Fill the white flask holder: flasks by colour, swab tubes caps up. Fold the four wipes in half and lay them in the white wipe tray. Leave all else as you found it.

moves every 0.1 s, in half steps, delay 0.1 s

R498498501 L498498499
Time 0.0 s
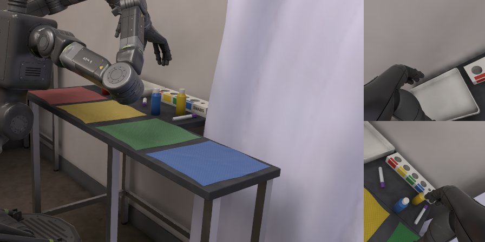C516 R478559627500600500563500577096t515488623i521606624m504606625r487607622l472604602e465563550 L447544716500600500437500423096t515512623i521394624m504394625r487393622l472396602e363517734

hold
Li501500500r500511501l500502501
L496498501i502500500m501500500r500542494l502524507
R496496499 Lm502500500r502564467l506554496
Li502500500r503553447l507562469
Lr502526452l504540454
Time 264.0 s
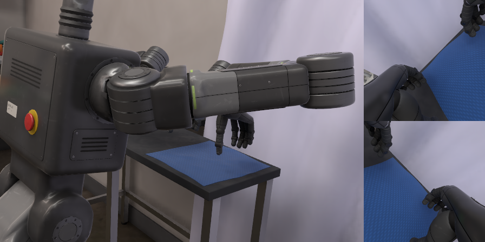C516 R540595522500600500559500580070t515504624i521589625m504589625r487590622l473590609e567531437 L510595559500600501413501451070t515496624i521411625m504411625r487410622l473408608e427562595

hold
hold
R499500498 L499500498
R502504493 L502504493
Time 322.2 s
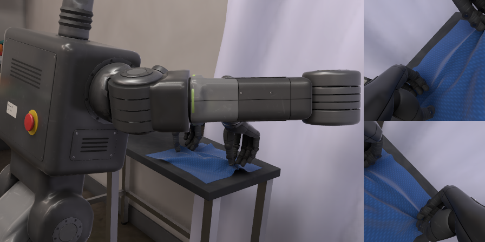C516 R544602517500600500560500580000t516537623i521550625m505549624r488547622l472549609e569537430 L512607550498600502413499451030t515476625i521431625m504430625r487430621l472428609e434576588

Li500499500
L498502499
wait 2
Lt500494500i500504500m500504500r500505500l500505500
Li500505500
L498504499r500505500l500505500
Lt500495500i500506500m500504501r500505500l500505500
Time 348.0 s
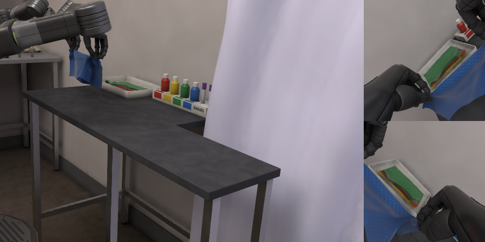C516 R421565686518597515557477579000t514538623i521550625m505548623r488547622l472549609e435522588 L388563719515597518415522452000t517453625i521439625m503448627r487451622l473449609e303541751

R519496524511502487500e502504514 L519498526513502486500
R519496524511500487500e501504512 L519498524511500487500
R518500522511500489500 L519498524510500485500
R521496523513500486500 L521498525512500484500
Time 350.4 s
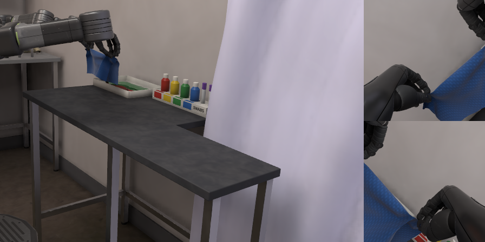C516 R433564700540585535549448570000t514538623i521550625m505548623r488547622l472549609e437528595 L401563734538584538424552461000t517453625i521439625m503448627r487451622l473449609e300547752

hold
hold
R498498499499500498500
R498498499501500496500
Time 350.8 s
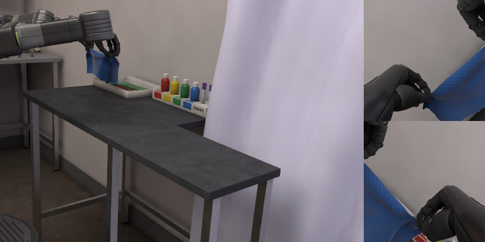C516 R433564700540585535549448570000t514538623i521550625m505548623r488547622l472549609e437528595 L401563734538584538424552461000t517453625i521439625m503448627r487451622l473449609e300547752

R498498499502500493500 L500498500
R496498499502500491500
R496498501503500487500 L500498500501500502500
R498498501503500487500 L500496500
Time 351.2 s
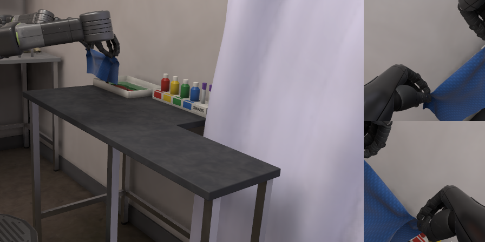C516 R433564700544582536546445570000t514538623i521550625m505548623r488547622l472549609e437528595 L402563734538584538424552461000t517453625i521439625m503448627r487451622l473449609e300547752

R498498501503500487500
R496498499504500484500 L500496500
R496498499502502485500e499500513 L502496501
R496498501502502485500 L502496501498500501500
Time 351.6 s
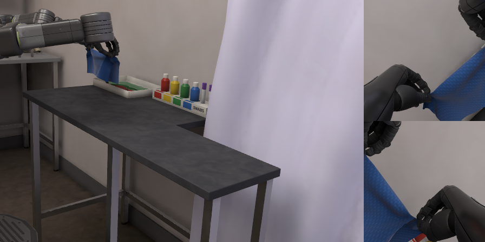C516 R433564701552576538540439568000t514538623i521550625m505548623r488547622l472549609e437529597 L402563734537585538423551461000t517453625i521439625m503448627r487451622l473449609e300547752

R499496502500504485500
R497500503499506488500 L500496500
R497498503499506488500 L501496502
R499498502497506488500 L501496502
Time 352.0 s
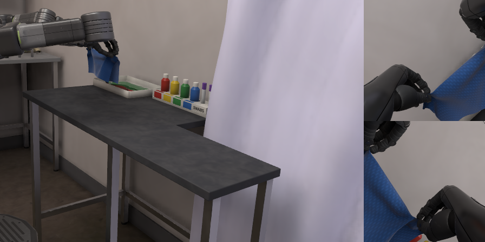C516 R433564701560571536537435567000t514538623i521550625m505548623r488547622l472549609e436529601 L402563735537585537423550460000t517453625i521439625m503448627r487451622l473449609e301547751

R499498502497508488500 L501496502501502502500
R499498502497510488500 L502496499
R497498503495510489500 L501496502
R499498502493510489500e491486529
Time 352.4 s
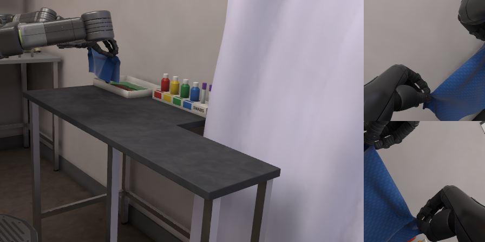C516 R433564702568567530535434566000t514538623i521550625m505548623r488547622l472549609e436529606 L403562735537586537422550461000t517453625i521439625m503448627r487451622l473449609e301547751

R499498502493510489500 L501496502498498501500
R499498502496510491500
R499498502496510491500 L502498499
R499498504496510491500 L502496499
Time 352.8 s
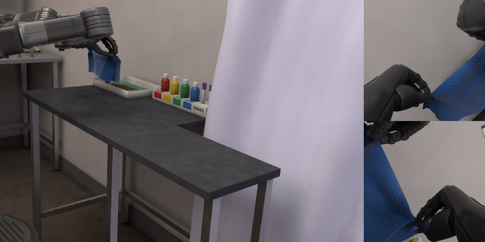C516 R434564702574563523535434567000t514538623i521550625m505548623r488547622l472549609e434527612 L403562736536586536423549460000t517453625i521439625m503448627r487451622l473449609e301546751

R499498502496508491500 L502496501
R499498502496508493500
R498498501497506495500
R500498500
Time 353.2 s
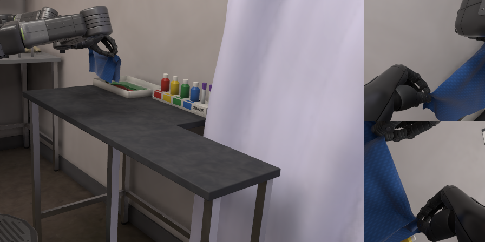C516 R434564703579559516536434567000t514538623i521550625m505548623r488547622l472549609e432527617 L404562736536586536423549460000t517453625i521439625m503448627r487451622l473449609e301546751

hold
hold
hold
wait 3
R500498500 L502498501
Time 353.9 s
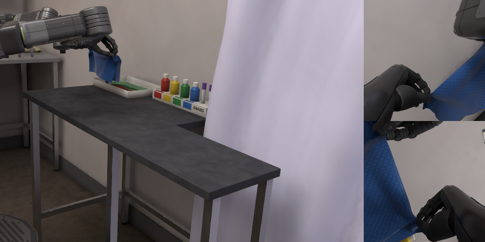C516 R434564703579559515536435567000t514538623i521550625m505548623r488547622l472549609e432527618 L404562736536586536423549460000t517453625i521439625m503448627r487451622l473449609e301546751

R505498503 L505498503
R510498508 L510498508
R515496510 L515496510
R521496515 L521496517
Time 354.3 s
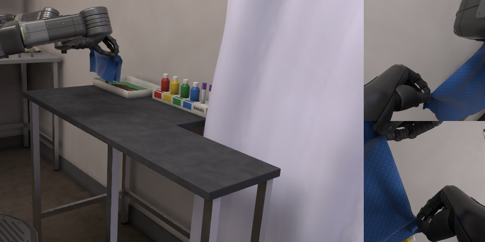C516 R435564705579559515536435567000t514538623i521550625m505548623r488547622l472549609e432527618 L406562738536586536423549460000t517453625i521439625m503448627r487451622l473449609e302546751

R526496520e497498505 L526498522
R534496526 L532498527
R539496529 L537498530500502500500
R541498531 L540498533e519496495
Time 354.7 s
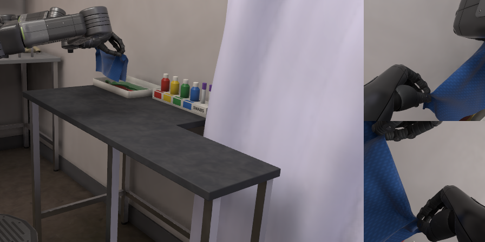C516 R442563710579559515536435567000t514538623i521550625m505548623r488547622l472549609e431527619 L412562743536586536422549460000t517453625i521439625m503448627r487451622l473449609e305547750

R539496531 L542500532500500500500e525494491
R540498533501500498500 L542500532
R539500531 L539502531
R539506531e494508518 L537506532
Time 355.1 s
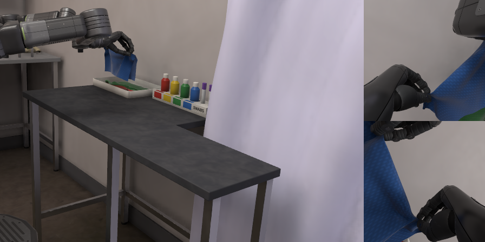C516 R450563717580558515535434566000t514538623i521550625m505548623r488547622l472549609e431528621 L421563750535586536422548460000t517453625i521439625m503448627r487451622l473449609e309546749

R539506531 L538506533
R537508532 L538508533
R537512532 L537510532501500498500
R537512532 L537514532
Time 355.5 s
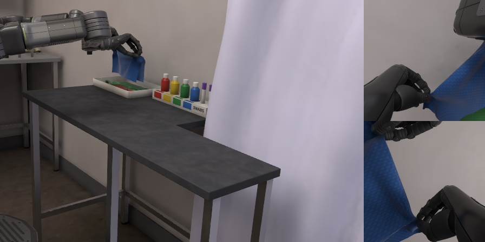C516 R459566724580558515535434567000t514538623i521550625m505548623r488547622l472549609e430531624 L429565757535586536422548460000t517453625i521439625m503448627r487451622l473449609e315547747

R537514532502500499500e489518528 L537516532e531502484
R537516530e487518530 L537518532
R534516528 L535516530501500498500
R532516527 L531516525
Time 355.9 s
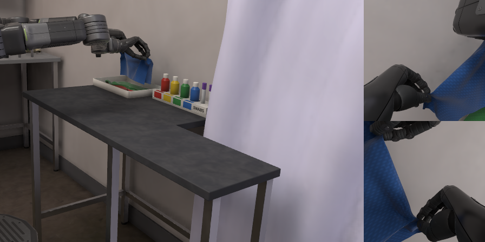C516 R467569730580558515535434566000t514538623i521550625m505548623r488547622l472549609e428534629 L437569764536586536422549461000t517453625i521439625m503448627r487451622l473449609e321548743

R527512524501500498500 L526510522
R521510517 L521506517
R514506513 L516506512
R510502508 L509504510
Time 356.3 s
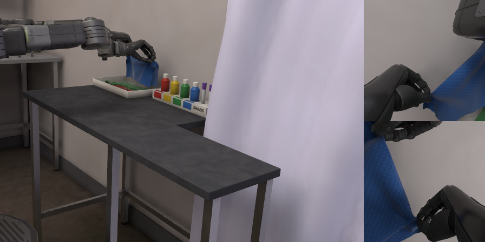C516 R472572735580557515535433566000t514538623i521550625m505548623r488547622l472549609e426539634 L443572769536586536422549461000t517453625i521439625m503448627r487451622l473449609e326549740

R505500505 L505500505
R502498501
hold
hold
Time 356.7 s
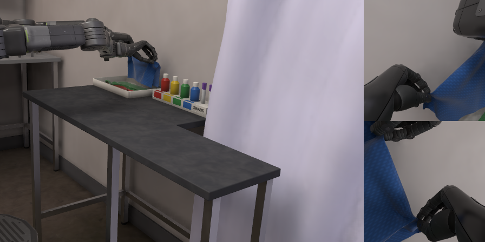C516 R474573737581557515535433566000t514538623i521550625m505548623r488547622l472549609e425540635 L444572770537586536423550461000t517453625i521439625m503448627r487451622l473449609e328549739

L498498499
hold
hold
hold
hold
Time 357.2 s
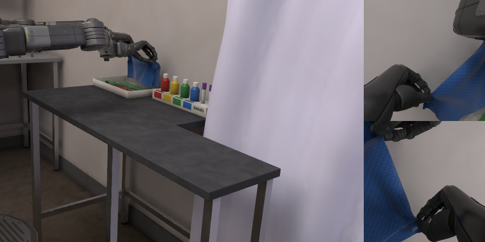C516 R474573737581557516535433566000t514538623i521550625m505548623r488547622l472549609e425540635 L444572770537586536423550461000t517453625i521439625m503448627r487451622l473449609e328549739

hold
R497500497 L498500499
R497502497 L498502499
R497510497 L495508497502500499500
R497514497 L495514495
R492518494 L492518494
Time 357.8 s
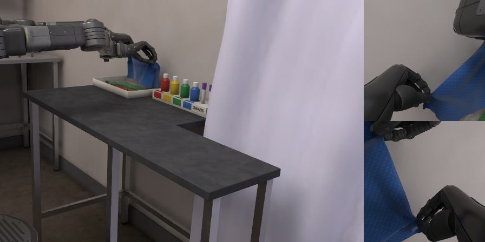C516 R473574736581557516535433566000t514538623i521550625m505548623r488547622l472549609e425541635 L444573770537585537423550461000t517453625i521439625m503448627r487451622l473449609e328550739

R489518490501498502500e502504499 L488518493
R486516487499498502500 L484514488498500501500
R486510485499500502500 L482512486
R483510484 L481510484499500502500
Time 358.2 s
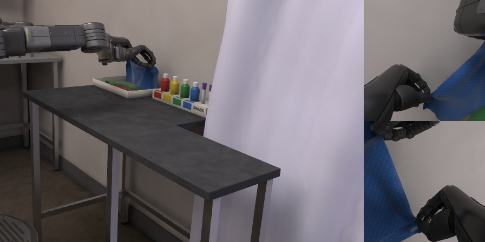C516 R472578735580558516535434566000t514538623i521550625m505548623r488547622l472549609e425541634 L442577768537586537423550461000t517453625i521439625m503448627r487451622l473449609e326553740

R484510486497500503500 L481512484497500503500
R484510486497500503500 L483510482497500503500e491498506
R484510486497500503500 L481510484497500503500
R483510484 L481508484
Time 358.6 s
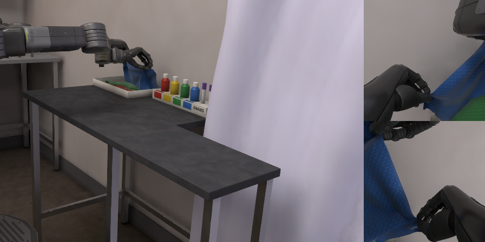C516 R469581732579560515536435567000t514538623i521550625m505548623r488547622l472549609e427542633 L438580765535587535422548460000t517453625i521439625m503448627r487451622l473449609e323554742

R483508484497500503500 L481510484497500505500
R483510484497500505500 L481510484
R484508486 L483510484497500503500
R484510488499500502500 L484510486497500503500
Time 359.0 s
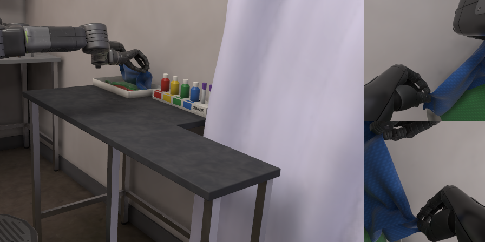C516 R465583729577562514537438569000t514538623i521550625m505548623r488547622l472549609e428542630 L435583762533588534421545459000t517453625i521439625m503448627r487451622l473449609e320554743

R487508489499500502500 L486508487
R491504490 L489506490499500502500
R494502493498500501500e499494502 L494504493
L495500497
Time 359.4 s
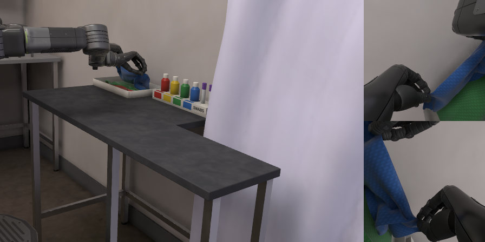C516 R463585727576563513539439569000t514538623i521550625m505548623r488547622l472549609e429542629 L432585760532589532420544458000t517453625i521439625m503448627r487451622l473449609e318556744

R498496499
hold
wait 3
L499496498
hold
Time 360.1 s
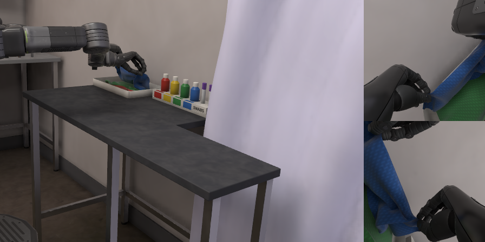C516 R462585727576563513539439570000t514538623i521550625m505548623r488547622l472549609e428541629 L432585760532589532420543458000t517453625i521439625m503448627r487451622l473449609e318556744

L499496498
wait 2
R499496498 L499494498
R502492499 L502492499
R505486503 L505486503
R505482505 L506482507
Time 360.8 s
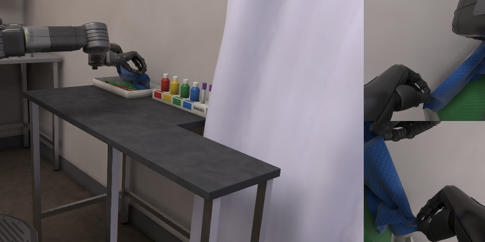C516 R463585727576563513539439570000t514538623i521550625m505548623r488547622l472549609e429541629 L432584760532589532420543458000t517453625i521439625m503448627r487451622l473449609e318555744

R508476508499502502500 L508474508499500502500
R511470510 L511470510
R508466508499500502500 L510464508499498502500
R505466505499500502500 L508464506497498503500
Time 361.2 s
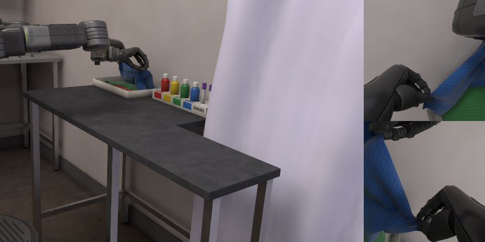C516 R465580729576564512540440570000t514538623i521550625m505548623r488547622l472549609e428539630 L435580762530590531419542458000t517453625i521439625m503448627r487451622l473449609e321553743

R502464499497500503500 L502462501497500503500
R497462497495500505500 L498462499497500505500
R492464492495500505500e498472494 L492464494495500505500e506472498
R486468487494500508500 L487466489493500506500
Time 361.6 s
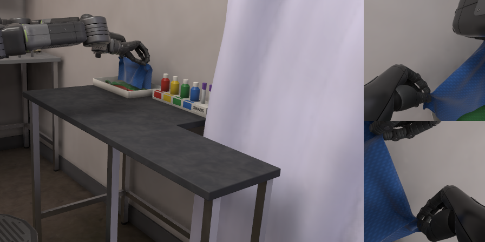C516 R465573729573567510542444571000t514538623i521550625m505548623r488547622l472549609e428536630 L435573762527592529419538456000t517453625i521439625m503448627r487451622l473449609e323548742

R481474482494500508500 L481476482494500508500
R478480479494500510500 L478482479494500508500
R474490478494498510500 L475490478494500508500
R473494476494498510500 L473494476494500508500
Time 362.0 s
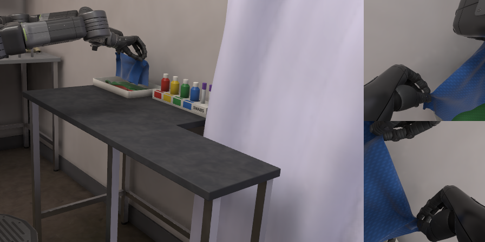C516 R461569726569572507545449574000t514538623i521550625m505548623r488547622l472549609e428530627 L431568759523594525417532455000t517453625i521439625m503448627r487451622l473449609e322544743

R473496476494500508500 L471498477493500506500
R473498476494500508500 L471498477493500506500
R475498478494500510500e501486489 L474500478494500508500
R475498476494500510500 L474498478494500508500
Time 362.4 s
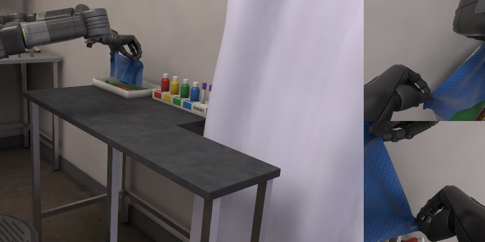C516 R456570721565576505547455576000t514538623i521550625m505548623r488547622l472549609e430528624 L426569754518596520415526453000t517453625i521439625m503448627r487451622l473449609e319543744

R473496476494498510500 L473498476496500507500
R473500476492498508500 L473500476494500508500
R480498480494500508500 L478498481495500505500
R483498484495500505500 L481498484495500505500
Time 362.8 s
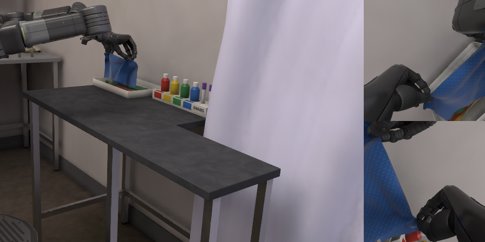C516 R450570716560580502549462578000t514538623i521550625m505548623r488547622l472549609e430526620 L420569749513598516414520452000t517453625i521439625m503448627r487451622l473449609e317543745

R487498489497500505500 L487498489
L492498492
R497496497
hold
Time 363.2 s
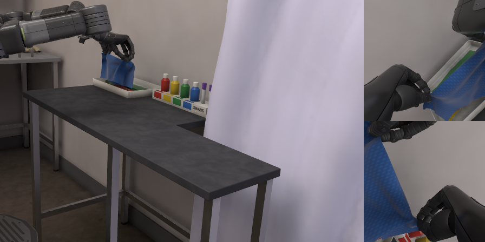C516 R448570715557582500550465579000t514538623i521550625m505548623r488547622l472549609e431525619 L418569747512598515414517452000t517453625i521439625m503448627r487451622l473449609e316543746

hold
R498498499
hold
hold
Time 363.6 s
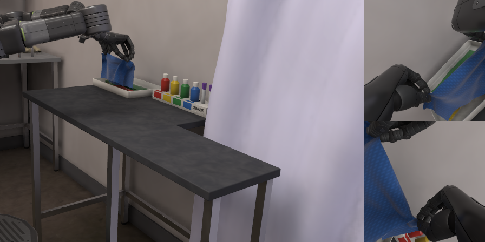C516 R448570715557582500550465579000t514538623i521550625m505548623r488547622l472549609e431525619 L418569748511598515414517452000t517453625i521439625m503448627r487451622l473449609e316543746

hold
hold
hold
hold
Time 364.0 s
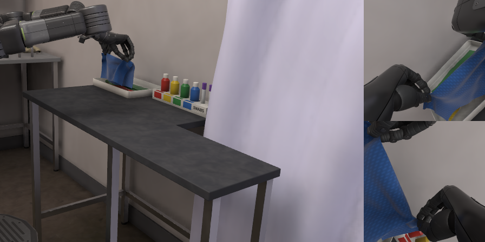C516 R448570715557582500550465579000t514538623i521550625m505548623r488547622l472549609e431525619 L418569748511598515414517452000t517453625i521439625m503448627r487451622l473449609e316543746

hold
hold
hold
hold
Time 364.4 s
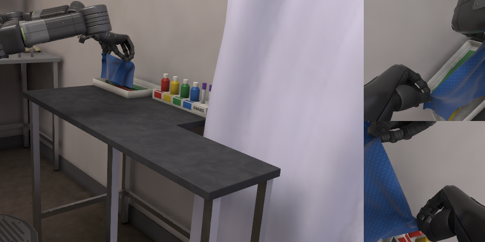C516 R448570715557582500550465579000t514538623i521550625m505548623r488547622l472549609e431525619 L418569748511598515414517452000t517453625i521439625m503448627r487451622l473449609e316543746

hold
hold
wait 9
R499500498 L499500498
R499504498 L499504498498500501500
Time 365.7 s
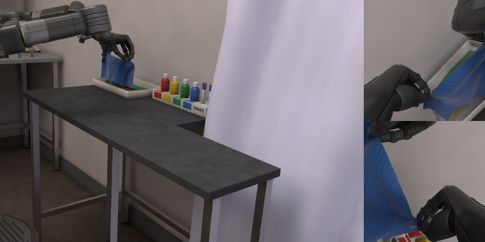C516 R448570715557582500550465579000t514538623i521550625m505548623r488547622l472549609e431525619 L418569748511598515414517452000t517453625i521439625m503448627r487451622l473449609e316543746

R499510498499500502500 L499510498
R500516500 L500514500497500503500e502500499
R502520501497500503500 L501520502
R503522503e498508509 L501522504497502503500
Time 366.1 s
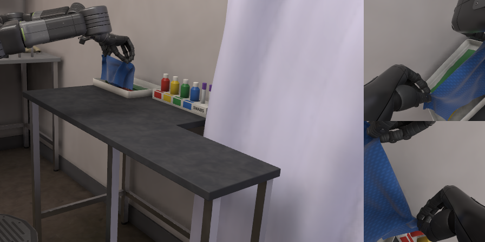C516 R448572715557583500551466579000t514538623i521550625m505548623r488547622l472549609e431526620 L418571747510599513414516452000t517453625i521439625m503448627r487451622l473449609e316543746

R505522505499498502500e498508509 L505524505
R508520506499498502500 L508520508499500502500
R510520508 L511520510
R511518511 L511518511
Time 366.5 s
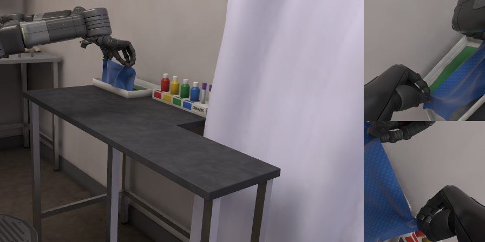C516 R450577716555584499551468580000t514538623i521550625m505548623r488547622l472549609e431528621 L420576749509599512413513452000t517453625i521439625m503448627r487451622l473449609e317545745

R513516511 L513516511
R513516511 L513516511500500500500
R513516509498500501500 L513516511
R513516509 L514516513498500501500
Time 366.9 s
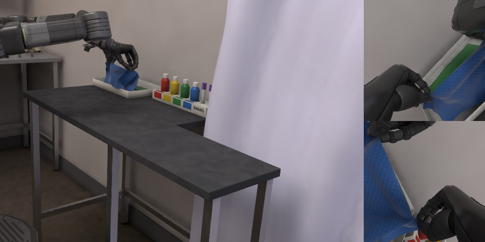C516 R453581718555584498551468580000t514538623i521550625m505548623r488547622l472549609e430531623 L423580751508599511413513452000t517453625i521439625m503448627r487451622l473449609e319547744

R513514511 L513516511
R514516513 L513516511
R513516511 L514516513
R513514511501500502500 L514514513500500500500
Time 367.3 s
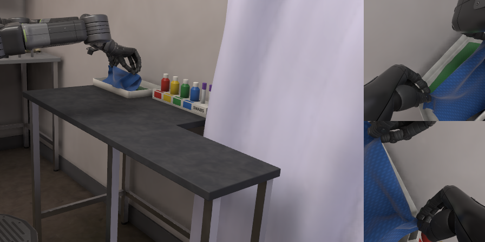C516 R456585721554584497551470581000t514538623i521550625m505548623r488547622l472549609e430534625 L426584754507599510413512452000t517453625i521439625m503448627r487451622l473449609e322548743

R513512511 L513514511
R514514513 L513514511
R514516513500500500500e492508517 L514516513501500502500
R515514510 L514516513
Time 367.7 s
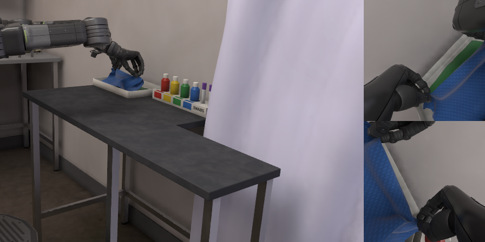C516 R459588724553584497551470581000t514538623i521550625m505548623r488547622l472549609e429536628 L429588757507599510413511452000t517453625i521439625m503448627r487451622l473449609e325550741

R515512510500500500500 L514516513
R513514511498500501500 L513514511
R514514513 L515514510498500501500
R514514513 L516514512
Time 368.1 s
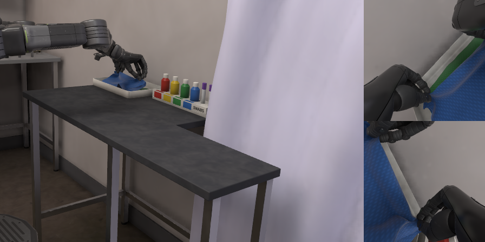C516 R462592726553585497551471581000t514538623i521550625m505548623r488547622l472549609e428538631 L432592760506599510413510452000t517453625i521439625m503448627r487451622l473449609e329551738

R514514513501500502500 L514514513
R515514510499500502500 L514514513
R513514511 L514514513500500500500
R513514511498500501500 L515514510
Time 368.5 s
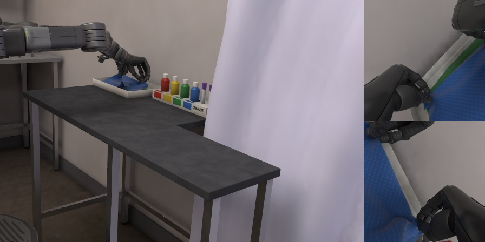C516 R465595729552585496552472581000t514538623i521550625m505548623r488547622l472549609e426541634 L436595763506599509413509452000t517453625i521439625m503448627r487451622l473449609e333552734

R513512511 L513512509
R511510510499500502500 L510512508500500500500
R508506506 L505508505
R505502503 L501504504
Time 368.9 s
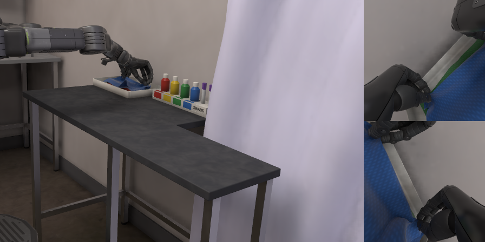C516 R468599732551586494552474581000t514538623i521550625m505548623r488547622l472549609e424544637 L439599765505600508413509452000t517453625i521439625m503448627r487451622l473449609e338553730

hold
hold
R498496499
hold
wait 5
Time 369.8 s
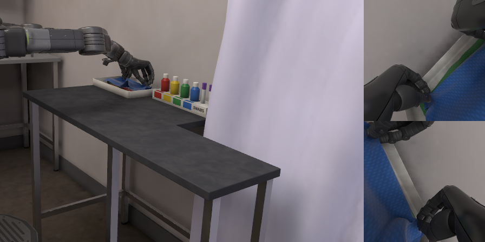C516 R469599733551586494552474581000t514538623i521550625m505548623r488547622l472549609e423545638 L439599766505600508413509452000t517453625i521439625m503448627r487451622l473449609e339553729

Rt502508498i499493498m500502501r499502500l500502500 L496496499501498502500t500488495i499505498m501507496r500498500l499498500
R500498500t501500500i500503500m499508502r499510501l499508501 Lt499502499i499500499m501497498r500492500l499494500
R500498500501500498500t501490501i500514501m499517502r500515501l499519501 L498496499502500499500t498517500i500494500m501486498r499480502l498483501
R500498500t501486501i500518501m499519501r500517500l500520500 L498498501503500497500t498520500i500492501m501487500r500484500l500482500
R501496502503500497500i500515500 L498498501503500495500t498522500m501488499r501491499
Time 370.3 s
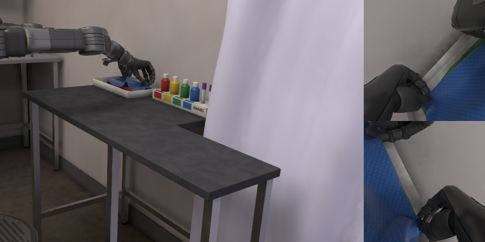C516 R469599733551586495552474581003t515537623i521553626m504555625r487555622l471557610e423545638 L439599766504599509413508452000t517456624i521438624m504445626r487443622l472443610e340553728

R502494501503500495500i500509499r500508499 L500496500503500495500t500512499m500492499r501495499l501493499
R501494502503500495500r500505500l501503499 L501494502503500497500t500505500i500499500m500495499
R501492502503500495500 L502490499503500497500t500501500
R500488500503500497500 L499486498503500497500
